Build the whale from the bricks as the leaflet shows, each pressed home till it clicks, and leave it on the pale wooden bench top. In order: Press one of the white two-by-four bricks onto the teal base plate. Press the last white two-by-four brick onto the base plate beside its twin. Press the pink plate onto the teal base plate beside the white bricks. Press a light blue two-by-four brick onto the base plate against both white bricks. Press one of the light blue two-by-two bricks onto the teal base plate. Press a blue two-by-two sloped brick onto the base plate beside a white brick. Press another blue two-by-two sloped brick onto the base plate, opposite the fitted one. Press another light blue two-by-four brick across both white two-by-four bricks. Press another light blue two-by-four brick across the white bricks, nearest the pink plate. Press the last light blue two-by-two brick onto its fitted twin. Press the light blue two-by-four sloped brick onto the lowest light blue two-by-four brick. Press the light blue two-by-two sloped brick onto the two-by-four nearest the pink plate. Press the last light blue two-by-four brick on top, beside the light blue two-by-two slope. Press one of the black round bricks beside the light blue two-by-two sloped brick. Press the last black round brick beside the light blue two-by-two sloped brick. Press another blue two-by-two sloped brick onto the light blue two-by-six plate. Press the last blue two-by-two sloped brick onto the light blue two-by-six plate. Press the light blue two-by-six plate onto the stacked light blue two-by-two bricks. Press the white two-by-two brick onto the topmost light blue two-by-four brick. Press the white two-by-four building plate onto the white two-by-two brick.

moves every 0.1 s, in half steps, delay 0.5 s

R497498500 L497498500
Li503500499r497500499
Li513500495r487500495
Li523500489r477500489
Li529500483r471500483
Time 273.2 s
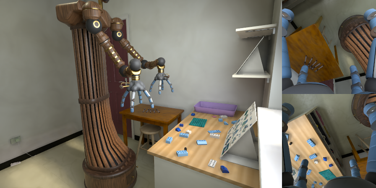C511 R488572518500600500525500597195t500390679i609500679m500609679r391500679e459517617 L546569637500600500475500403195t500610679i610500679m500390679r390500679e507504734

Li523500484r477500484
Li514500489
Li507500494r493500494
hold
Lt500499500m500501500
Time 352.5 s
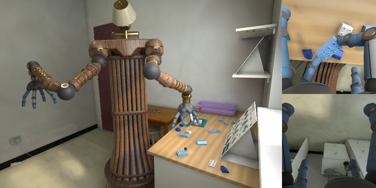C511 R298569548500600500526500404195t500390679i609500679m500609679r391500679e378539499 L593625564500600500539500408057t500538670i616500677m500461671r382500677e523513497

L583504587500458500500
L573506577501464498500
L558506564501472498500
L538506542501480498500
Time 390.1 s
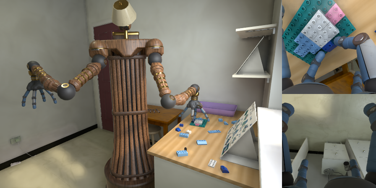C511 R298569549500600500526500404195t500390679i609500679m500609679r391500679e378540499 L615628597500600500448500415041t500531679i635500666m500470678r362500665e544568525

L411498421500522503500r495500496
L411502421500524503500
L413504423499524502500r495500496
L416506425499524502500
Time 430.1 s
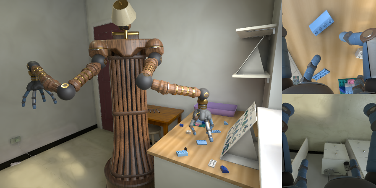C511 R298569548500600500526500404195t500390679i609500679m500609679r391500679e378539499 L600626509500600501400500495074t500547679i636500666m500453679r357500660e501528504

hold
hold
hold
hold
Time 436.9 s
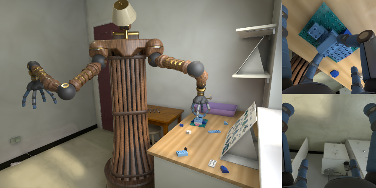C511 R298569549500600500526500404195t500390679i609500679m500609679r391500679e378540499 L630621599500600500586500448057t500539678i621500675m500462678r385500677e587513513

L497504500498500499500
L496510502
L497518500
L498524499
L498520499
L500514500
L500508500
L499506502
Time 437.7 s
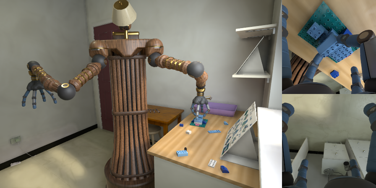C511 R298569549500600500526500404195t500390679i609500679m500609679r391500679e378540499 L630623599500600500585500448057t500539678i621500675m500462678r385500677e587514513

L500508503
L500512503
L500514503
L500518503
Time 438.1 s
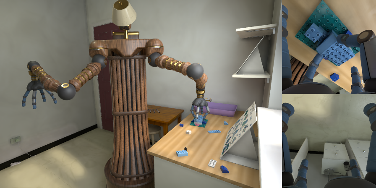C511 R298569549500600500526500404195t500390679i609500679m500609679r391500679e378540499 L629627598500600500586500448057t500539678i621500675m500462678r385500677e587516513

L500520503
L500522503
hold
hold
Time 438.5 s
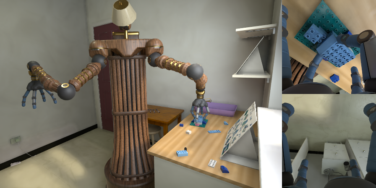C511 R298569549500600500526500404195t500390679i609500679m500609679r391500679e378540499 L629628598500600500585499448057t500539678i621500675m499462678r385500677e587517514

hold
L499512502t500482493m501526489
L499504502t500494498m500510497
L500502503t500501500m499500500
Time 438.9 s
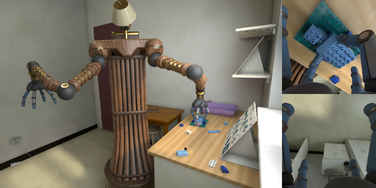C511 R298569549500600500526500404195t500390679i609500679m500609679r391500679e378540499 L629629598501600500585499448056t500538678i621500675m499462677r385500677e586518514

L500502503m500499500
L500500503t500501500m500499500
L500496503t500502500m500499500
L499488502t500504500m500497500
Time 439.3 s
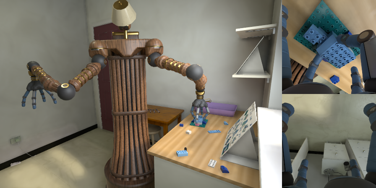C511 R298569549500600500526500404195t500390679i609500679m500609679r391500679e378540499 L629628598501600499585499448057t500539678i621500675m500462678r385500677e586518514

L499482502
L502476501t500502500i506500497m500496500r493500497
L504476501500504500500t500501500i514500491r483500491
L517480497500512500500i517500488m501497500r483500490e500486497
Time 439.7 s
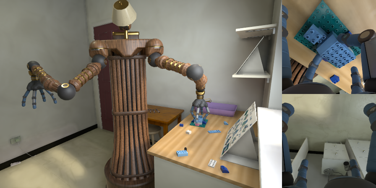C511 R298569549500600500526500404195t500390679i609500679m500609679r391500679e378540499 L629628598500600500585500448062t500541678i621500675m499460678r385500677e586518514

L533484492500522500500t500499501i519500485m501501501r476500483
L553490484500538500500t500493501m501508501
L568494480500550500500t500489501m500511501
L582498475500558500500t500488500m500512500
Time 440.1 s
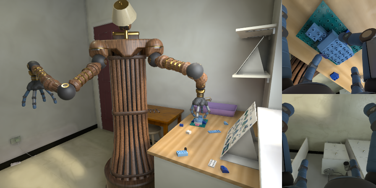C511 R298569549500600500526500404195t500390679i609500679m500609679r391500679e378539499 L630623598500600500584500446069t500545678i629500671m499456678r374500672e586515513

L589500473500564500500t500493497i500500501m500510496r501500501e514522515
L593504470498568499500t500498499i501500499m500503499r499500499e520522520
L594510472498568499500t500496499i500500501m500506498r501500500e524522522
L591514472500566497500t500489496i494500505m500514494r504500503
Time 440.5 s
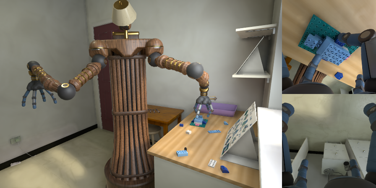C511 R298569549500600500526500404195t500390679i609500679m500609679r391500679e378539499 L641621594500600500567500426058t500539679i644500659m500461679r355500659e587516513

L589518473500562497500t500501501i501500500m500499501r499500499
L575520478498554499500t500499500i501500500m500501500r499500500
L559520483498544499500t500506503i503500497m500492504r497500498
L541516488498530496500i501500499
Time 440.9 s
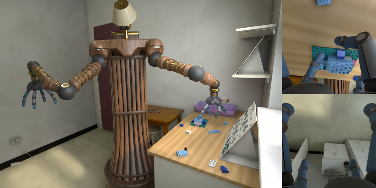C511 R298569549500600500526500404195t500390679i609500679m500609679r391500679e378539499 L661622588499600500522500403043t500532678i645500658m500469678r355500658e592521518

L523512495498518496500i501500499m500496502e509504509
L510506497i503500497e503498502
Li504500496
hold
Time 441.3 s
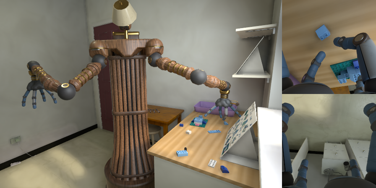C511 R299569549500600500526500404195t500390679i609500679m500609679r391500679e378539499 L678626582499600500480500402036t500529678i645500658m500473677r354500658e597528525

L498498503500500500500i505500496
Li503500497
L500500503i503500497
L499508502
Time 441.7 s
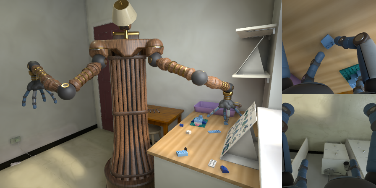C511 R298569549500600500526500404195t500390679i609500679m500609679r391500679e378539499 L681628581500600500472500404042t500531679i643500661m500469679r354500657e599528526

L499516502
L499520502
L499520502
L499516502
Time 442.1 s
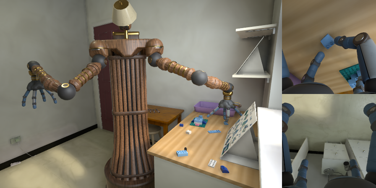C511 R299569549500600500526500404195t500390679i609500679m500609679r391500679e378539499 L681628581500600500472500404042t500531679i645500658m500469679r354500657e599529526

L499510502
L499504502
hold
Lt500498500m500502500
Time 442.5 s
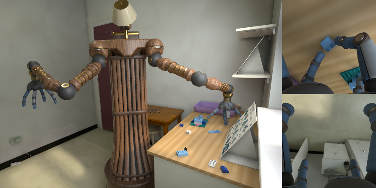C511 R299569549500600500526500404195t500390679i609500679m500609679r391500679e378539499 L681633581500600500472500404042t500531679i646500657m500469679r354500657e599531527

L499498502t500495500m500505500
hold
Lt500495500m500505500
Lt500495500m500505500
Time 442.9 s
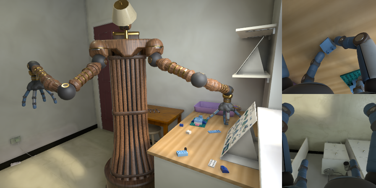C511 R299569549500600500526500404195t500390679i609500679m500609679r391500679e378539499 L681634581500600500472500404042t500531679i646500657m500469679r354500657e599532528

Lt500495500m500505500
Lt500501500m500502500
Lt500492495i497500503m500513493r502500502
Lt500483490i493500506m500525485r505500505
Lt500476486m500533478r509500508
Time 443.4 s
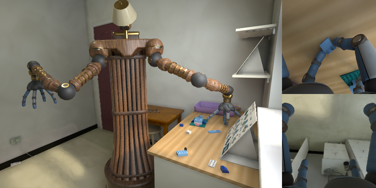C511 R299569549500600500526500404195t500390679i609500679m500609679r391500679e378539499 L681634581500600500472500404030t500525679i646500657m500475679r354500657e599532528

Li492500506m500531479r509500507
Li492500506r508500506
Li492500506m500532479r508500506
Li492500505r508500505
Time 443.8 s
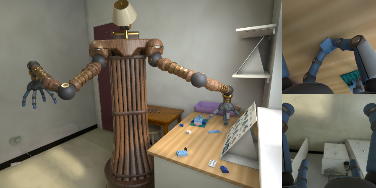C511 R298569549500600500526500404195t500390679i609500679m500609679r391500679e378539499 L681634581500600500472500404026t500523678i644500660m500477678r356500659e599532528

Li492500505r508500505
Li492500505m500531480
L499490502i492500505r507500504
L496482502500504500500i492500504
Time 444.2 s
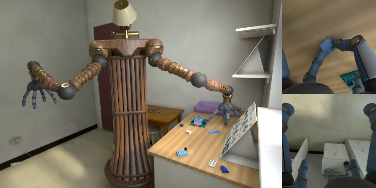C511 R299569549500600500526500404195t500390679i609500679m500609679r391500679e378539499 L681634581500600500472500404025t500522678i634500667m500478678r366500667e599532528

L489476502500510500500
L478474504500518500500i496500502r504500502
L462474505500532500500i496500502e471494475
L447474506500546500500e462500470
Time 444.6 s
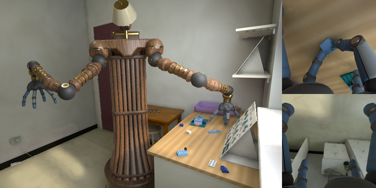C511 R299569549500600500526500404195t500390679i609500679m500609679r391500679e378539499 L681634581500600500472500404025t500522678i625500673m500478678r374500672e599532527

L434476507500556500500r502500501e452510468
L425478508500564500500e445516468
L421480507500568500500
L421480507500568503500
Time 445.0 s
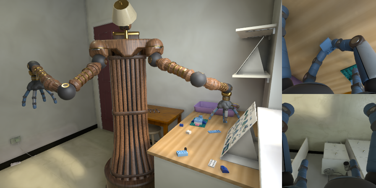C511 R299569549500600500526500404195t500390679i609500679m500609679r391500679e378539499 L676628581500600500457500409025t500522678i618500676m500478678r380500675e595530524

L423484508500568503500
L423486508500568503500e437532484
L423488508500570503500e435534488
L424490507499568502500e433540491
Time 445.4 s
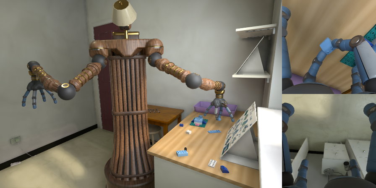C511 R298569549500600500526500404195t500390679i609500679m500609679r391500679e378540499 L661623583501600500421501439025t500522678i616500677m500478678r381500676e583534517

L423496508499566502500e431544497
L427498509500566503500e430544501
L438502507502558501500e435540505
L449508505499546502500
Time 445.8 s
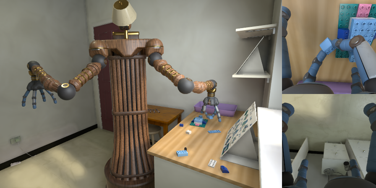C511 R298569549500600500526500404195t500390679i609500679m500609679r391500679e378539499 L644620584501600500401501488025t500522678i616500677m500478678r381500676e568542514

L465510504499530502500
L479508505499518502500
L493506503
L499502502
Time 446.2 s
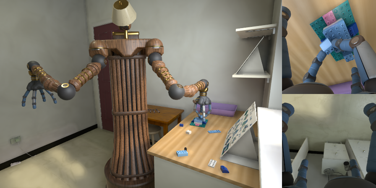C511 R298569549500600500526500404195t500390679i609500679m500609679r391500679e378540499 L628619586501600500407501536025t500522678i616500677m500478678r381500676e553551514

hold
hold
L502502501502500501500
L502506501
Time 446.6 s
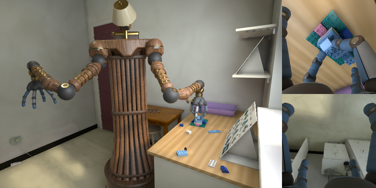C511 R298569549500600500526500404195t500390679i609500679m500609679r391500679e378540499 L622621586501600499414501551025t500522678i616500677m500478678r381500676e547556515

L500506500
L499506502
L500508503
L500510503
L500510503
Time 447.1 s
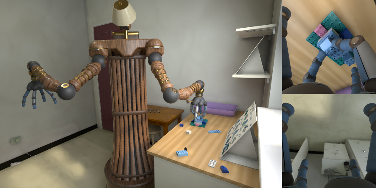C511 R298569549500600500526500404195t500390679i609500679m500609679r391500679e378540499 L622621586500600500414500551025t500522678i616500677m500478678r381500676e547556515

L502514501
L502518501
L503520502
L503520502
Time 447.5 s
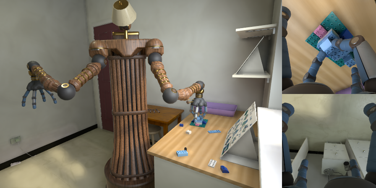C511 R298569549500600500526500404195t500390679i609500679m500609679r391500679e378539499 L622622586500600500414500551025t500522678i616500677m500478678r381500676e547556516

hold
hold
L502512501
L502504501
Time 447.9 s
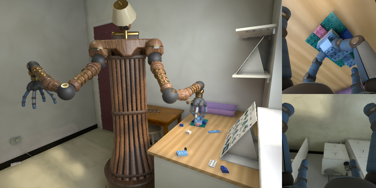C511 R298569549500600500526500404195t500390679i609500679m500609679r391500679e378540499 L622623586500600500414500551025t500522677i616500677m500478677r381500676e547556516

L500498503
L500494503
L500492503
hold
hold
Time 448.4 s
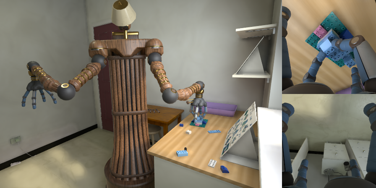C511 R298569549500600500526500404195t500390679i609500679m500609679r391500679e379540499 L622623586500600500414500551025t500522678i616500677m500478677r381500676e547557516

hold
hold
hold
L502502501500502500500
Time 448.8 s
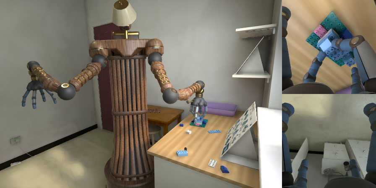C511 R298569549500600500526500404195t500390679i609500679m500609679r391500679e378540499 L622621586500600500414500551025t500522678i616500677m500478678r381500676e547556516

L503502502
hold
hold
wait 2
L500502503
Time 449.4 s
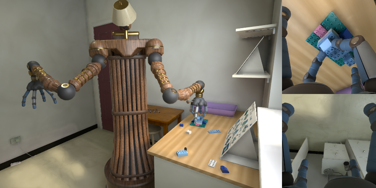C511 R298569549500600500526500404195t500390679i609500679m500609679r391500679e378539499 L622622586500600500414500552025t500522678i616500677m500478678r381500676e547557516

L500504503
L500506503
L502508501
L502508501e501494496
L502510501e501494496
L502512501e496500499
L502514501
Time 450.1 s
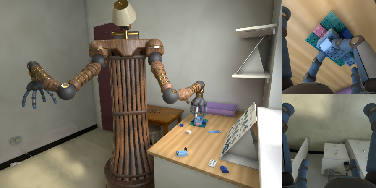C511 R298569549500600500526500404195t500390679i609500679m500609679r391500679e378540499 L622622586500600500414500552025t500522678i616500677m500478678r381500676e547557516

L500514503
hold
L502514501
hold
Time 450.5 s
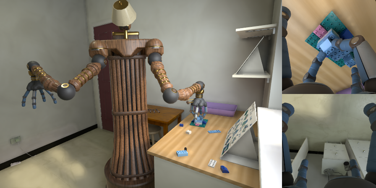C511 R298569549500600500526500404195t500390679i609500679m500609679r391500679e378540499 L622623586500600500414500552025t500522678i616500677m500478677r381500676e547556516

hold
L502508501t500489494m500517491
L502504501t500499500m500501500
L502502501t500501500m500499500
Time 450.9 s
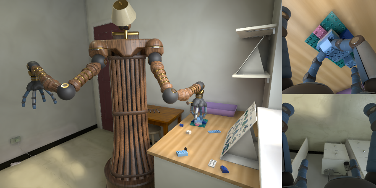C511 R298569549500600500526500404195t500390679i609500679m500609679r391500679e378540499 L622624586500600500414500552025t500522677i616500677m500477677r381500676e547557516

L500500503t500501500m500499500
L500500503t500502499m500499499
L500498503t500502499m500498499
L498488499t500503499m500497499
L496478492498498499500t500502500m500497500
L486474475500494500500t500502501i509500496m500498501r492500496
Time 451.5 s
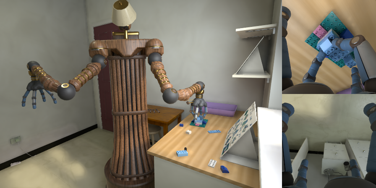C511 R298569548500600500526500404195t500390679i609500679m500609679r391500679e378540499 L622623586500600500414500552029t500524678i616500677m500475678r381500676e547557516

L475476455499492502500t500505501i517500491m500495501r484500490
L461482428499490502500t500511501i522500486m500489501r484500490e426452462
L448488408500486500500t500516501i518500487m500484501r485500490e400442460
L441494396500484500500t500515501i512500491m500485501r487500490e384438466
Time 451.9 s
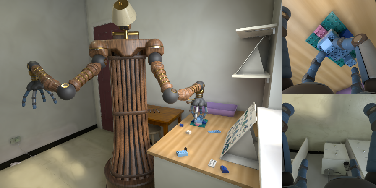C511 R298569549500600500526500404195t500390679i609500679m500609679r391500679e378539499 L622621585500600500414500551035t500527677i616500677m500473677r381500676e546555515

L439500392500482500500i509500493r490500492e381436476
L439506390499482502500m500495500e383438485
L439508390499484502500r495500496e390438492
L439510390499484502500i501500499e397440500
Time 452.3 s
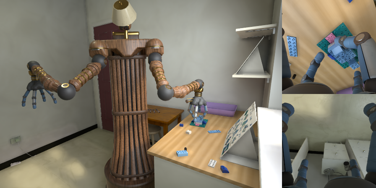C511 R298569549500600500526500404195t500390679i609500679m500609679r391500679e378540499 L613617570500600500410500544055t500538678i637500665m500463678r365500666e531546508

L439512390499482502500m500499500e408442505
L439514390499482502500e416448511
L439514390500484500500e426450514
L439514390500484500500i502500498
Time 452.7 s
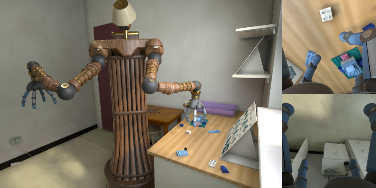C511 R298569549500600500526500404195t500390679i609500679m500609679r391500679e378540499 L599618546500600500405500531074t500547679i645500658m500454679r355500659e506532504

L439514390499482502500
L439514390499482502500
L439516390497482500500e463474513
L441516391498484499500i503500497e473478510
